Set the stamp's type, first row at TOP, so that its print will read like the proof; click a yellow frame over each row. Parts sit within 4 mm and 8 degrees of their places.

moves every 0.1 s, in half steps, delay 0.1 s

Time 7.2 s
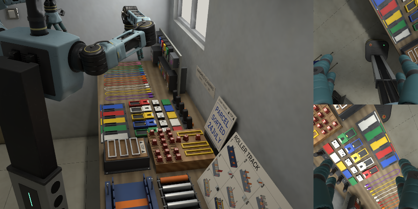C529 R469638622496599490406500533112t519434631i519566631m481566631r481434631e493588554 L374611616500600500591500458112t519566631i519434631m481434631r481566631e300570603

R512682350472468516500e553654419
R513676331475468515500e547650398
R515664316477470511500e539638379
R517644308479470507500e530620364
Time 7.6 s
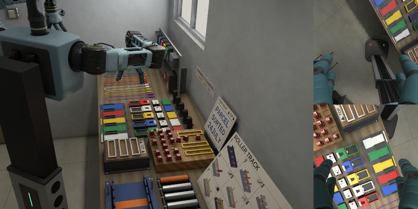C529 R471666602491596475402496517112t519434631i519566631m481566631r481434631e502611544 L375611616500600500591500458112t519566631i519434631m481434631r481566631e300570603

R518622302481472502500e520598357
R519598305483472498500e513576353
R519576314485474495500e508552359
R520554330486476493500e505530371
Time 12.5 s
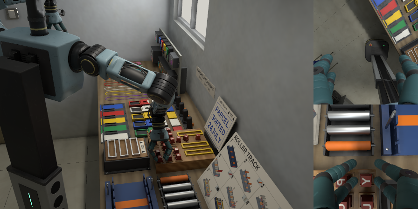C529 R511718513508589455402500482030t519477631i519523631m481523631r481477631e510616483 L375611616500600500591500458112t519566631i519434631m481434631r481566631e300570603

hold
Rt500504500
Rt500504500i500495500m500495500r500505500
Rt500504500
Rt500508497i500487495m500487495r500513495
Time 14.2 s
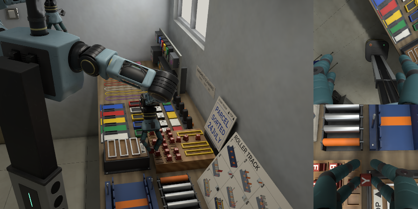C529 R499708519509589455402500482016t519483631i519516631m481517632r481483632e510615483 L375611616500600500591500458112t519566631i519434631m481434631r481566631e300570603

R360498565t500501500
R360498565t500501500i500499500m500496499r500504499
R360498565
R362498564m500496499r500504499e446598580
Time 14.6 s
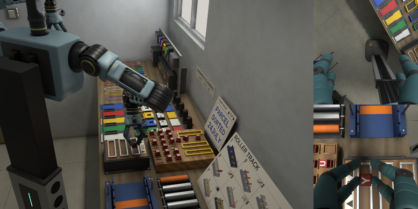C529 R478708529509589455402500482015t519484631i519516631m481517632r481483632e506630491 L375611616500600500591500458112t519566631i519434631m481434631r481566631e300570603

R370500557e450576589
R386502552500498500500m500495498r500505498e461552594
R412508540e470534581
R440518527e477522558
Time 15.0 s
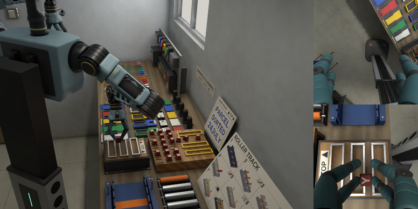C529 R458708538509589455402500482014t519485631i519515631m481517632r481483632e498644503 L375611616500600500591500458112t519566631i519434631m481434631r481566631e300570603

R464520514m500495498r500505498
hold
R493508501m500494498r500506498
hold
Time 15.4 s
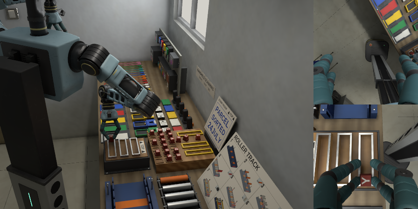C529 R450711542509589455402500481014t519485631i519515631m481516631r481484631e495647511 L375611616500600500591500458112t519566631i519434631m481434631r481566631e300570603

hold
hold
R501500498501500503500r500507498
R504502500499502511500m500493498
R505504503498502519500
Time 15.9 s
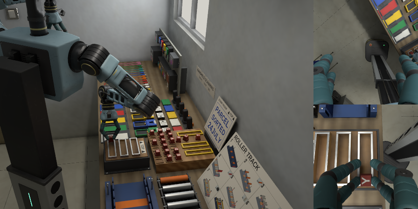C529 R450711542509589455402500481014t519485631i519515631m481516631r481484631e495647511 L375611616500600500591500458112t519566631i519434631m481434631r481566631e300570603

R507506503497502521500
R508506502498500519500
R508508502498500513500
R507508499m500492497r500508497
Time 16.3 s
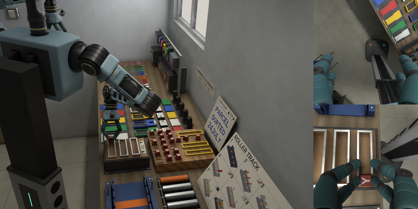C529 R451712543500589454402491482014t519485631i519515631m481516631r481484631e496646509 L375611616500600500591500458112t519566631i519434631m481434631r481566631e300570603

R503510499502500496500
R496512498502500487500
R492512498503500484500
R492514498504500482500
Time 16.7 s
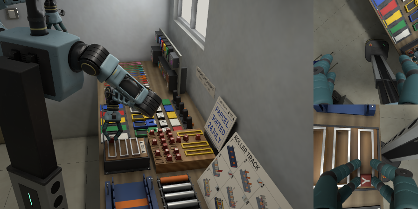C529 R451713543499589454402490482014t519485631i519515631m481516631r481484631e496646509 L375611616500600500591500458112t519566631i519434631m481434631r481566631e300570603

R492512498503500484500m500491497
Rr500508497
R496504498r500509497
hold
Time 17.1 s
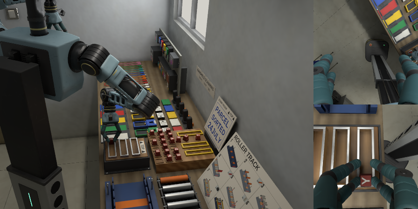C529 R450715543507589455402498482014t519485631i519515631m481516631r481484631e494648511 L375611616500600500591500458112t519566631i519434631m481434631r481566631e300570603

hold
Rt500498500i500502500m500492497r500507497
Rt500492500i500508500m500500498r500500498
Rm500501498r500498498
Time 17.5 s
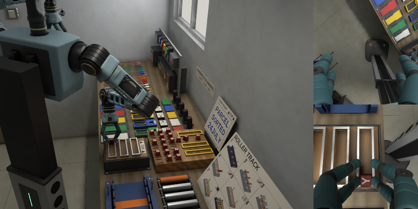C529 R450715543508589455402499482016t519484631i519516631m481516631r481484631e494648511 L375611616500600500591500458112t519566631i519434631m481434631r481566631e300570603

Rm500502498r500498498
Rt500498500m500503499r500497499
Rm500504500r500497500
Rm500504501r500496501
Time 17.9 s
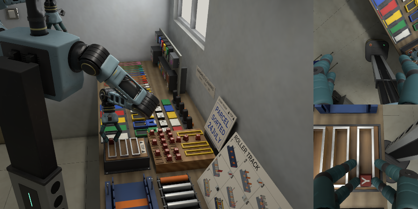C529 R450716543508589455402499482030t519477631i519523631m481519629r481481629e494648511 L375611616500600500591500458112t519566631i519434631m481434631r481566631e300570603

R499490497m500504502r500496502
R499474497501500498500
R510462498
R524456501
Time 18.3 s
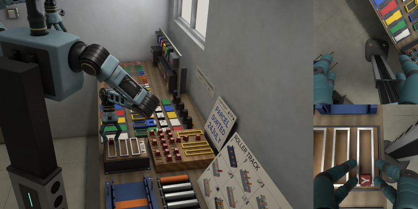C529 R450714543508589455402500482030t519477631i519523631m481523631r481477631e494648511 L375611616500600500591500458112t519566631i519434631m481434631r481566631e300570603

R555464502
R587476504
R615488505
R634494507
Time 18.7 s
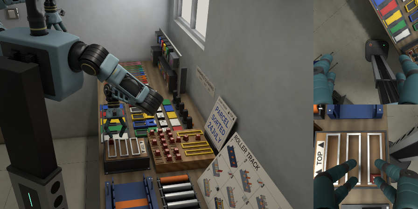C529 R458708544508589455402500482030t519477631i519523631m481523631r481477631e498644509 L374611616500600500591500458112t519566631i519434631m481434631r481566631e300570603

R643498507
R645498508
R647498509
R648498507
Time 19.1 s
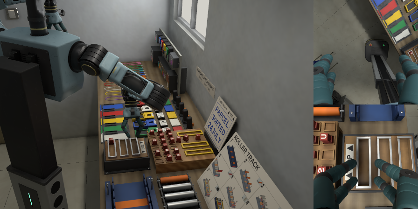C529 R480708545508589455402500482030t519477631i519523631m481523631r481477631e504635504 L375611616500600500591500458112t519566631i519434631m481434631r481566631e300570603

R645498508
R641498506
R628504506
R611510505501498498500
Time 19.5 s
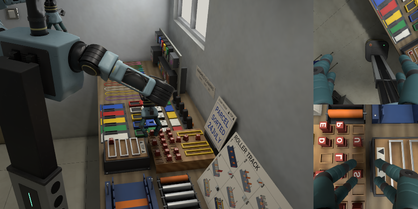C529 R502708546508589455402499482030t519477631i519523631m481523631r481477631e508629502 L375611616500600500591500458112t519566631i519434631m481434631r481566631e300570603

R582518504
R553524501
R529522501
hold
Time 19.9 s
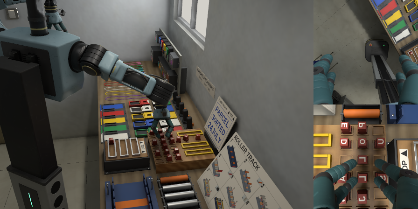C529 R515711547508589455402500481030t519477631i519523631m481523631r481477631e508628503 L375611616500600500591500458112t519566631i519434631m481434631r481566631e300570603

hold
hold
hold
R498510499500502500500
R500522500
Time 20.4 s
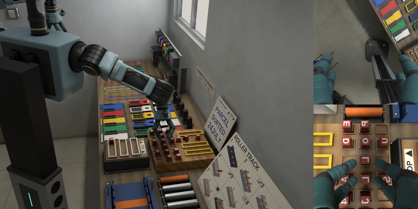C529 R516712547509589455402500481030t519477631i519523631m481523631r481477631e508629504 L375611616500600500591500458112t519566631i519434631m481434631r481566631e300570603

R499530502
R500532500
R498524499
hold
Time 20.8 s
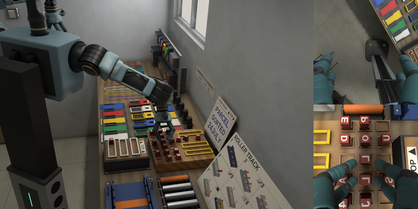C529 R516716548508589455402500482030t519477631i519523631m481523631r481477631e507631505 L375611616500600500591500458112t519566631i519434631m481434631r481566631e300570603

hold
hold
hold
Rt500505500i500495500m500495500r500505500
hold
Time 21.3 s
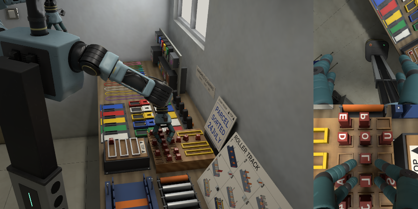C529 R516718548508589455402500482030t519477631i519523631m481523631r481477631e506632506 L375611616500600500591500458112t519566631i519434631m481434631r481566631e300570603

Rm500494500r500505500
Rt500505500i500495500m500495500r500505500
Rt500504499i500494498m500493498r500507498
Rt500514495i500479492m500479491r500522491
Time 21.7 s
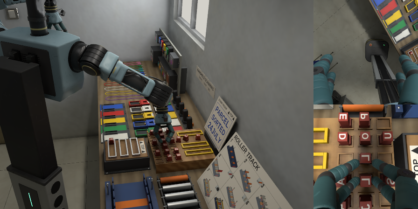C529 R516718548508589455402500482020t519482631i519518631m481518631r481482631e506632506 L375611616500600500591500458112t519566631i519434631m481434631r481566631e300570603

R498496499t500521489i500468482m500467481r500533481
R498482499i500473484
R498464499t500492504i500511505m500500501r500500501
R490446497t500491504i500513505
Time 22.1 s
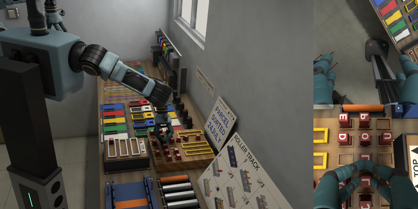C529 R516718548508589455402500482000t519493627i519503626m481515630r481485630e507632505 L375611616500600500591500458112t519566631i519434631m481434631r481566631e300570603

R478440496t500491504
R447450490
R415468483i500503501
R384484477t500500501m500497499r500503499
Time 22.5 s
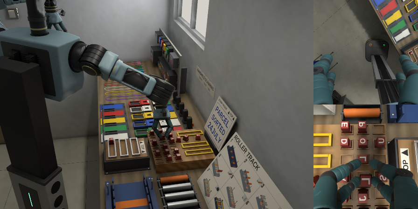C529 R513710547509589455402500482014t519484631i519515630m481517632r481483632e508628502 L375611616500600500591500458112t519566631i519434631m481434631r481566631e300570603

R365494472t500501500i500499501
R354498472m500496499r500504499
R349498472i500499500
R348498471
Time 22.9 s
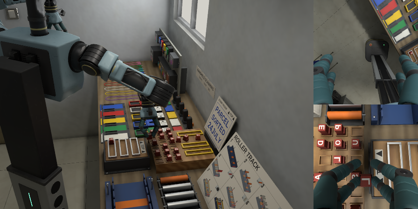C529 R495708544509589455402501482015t519484631i519515631m481517632r481483632e508629500 L375611616500600500591500458112t519566631i519434631m481434631r481566631e300570603

R347500472m500496499r500504499
R351500472m500495498
R356500472r500505498
R372502476
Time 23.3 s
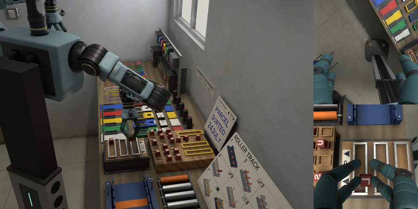C529 R472708540509589455402501482014t519485631i519515631m481517632r481483632e504636502 L375611616500600500591500458112t519566631i519434631m481434631r481566631e300570603

R390506480m500495498
R421514489r500505498
R449520495r500506498
R474518499m500494498
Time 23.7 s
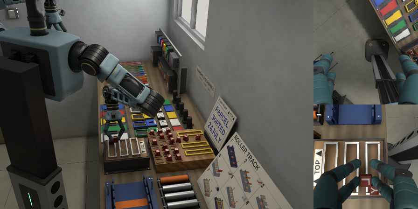C529 R454709537509589455402501482014t519485631i519515631m481516631r481484631e498643505 L375611616500600500591500458112t519566631i519434631m481434631r481566631e300570603

hold
hold
R499502497
Rr500507498
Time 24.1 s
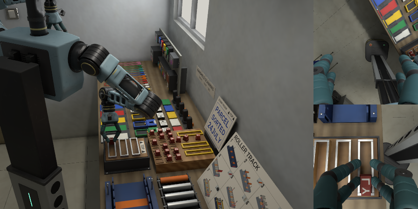C529 R451711537508589455402500482014t519485631i519515631m481516631r481484631e496646506 L375611616500600500591500458112t519566631i519434631m481434631r481566631e300570603

R499500497m500493498
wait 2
R502502501500500509500r500507498
R505504504498500519500r500508497
R506506505497500521500m500492498
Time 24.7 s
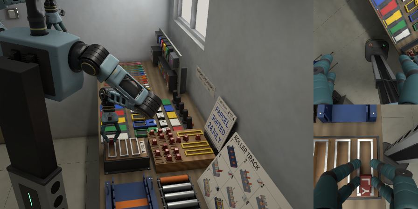C529 R451711537507589455402498482014t519485631i519515631m481516631r481484631e496646506 L375611616500600500591500458112t519566631i519434631m481434631r481566631e300570603

R507508503498498519500
R508508502498500513500
R507508499499500506500
R501510498502500496500m500491497
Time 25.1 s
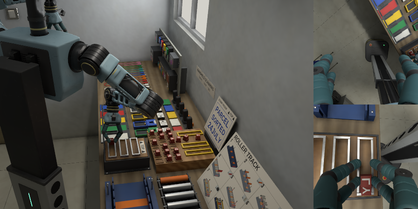C529 R452712538498588453402489482014t519485631i519515631m481516632r481484631e498644505 L375611616500600500591500458112t519566631i519434631m481434631r481566631e300570603

R496512498503500488500r500508497
R493514497503500484500
R492514498504500482500
R492510498503500484500m500491496r500509497
